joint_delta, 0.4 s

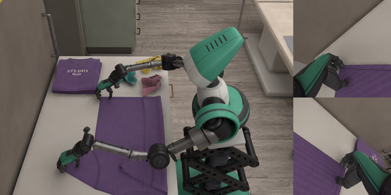R joints 66 48 -50 94 45 -71 36, 641 -244 822, 1 -1 -100, 100 1 1, 42, tips 15 19 124, 21 75 125, 4 75 125, -12 76 122, -27 77 109. L joints 70 14 -16 53 19 -71 5, 756 252 819, 0 0 -100, -100 -1 0, 42, tips 15 -18 124, 21 -75 125, 4 -75 125, -13 -76 122, -28 -77 109. Torso joints 165. Base. Camera 389 1216 2139, 0 -74 -67, -100 -1 1

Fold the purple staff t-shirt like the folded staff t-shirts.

R494499498498496507501501t500500500i500500500m500500500r500500500l500500500 L497499500492499509499501t500500500i500500500m500500500r500500500l500500500 B500500500
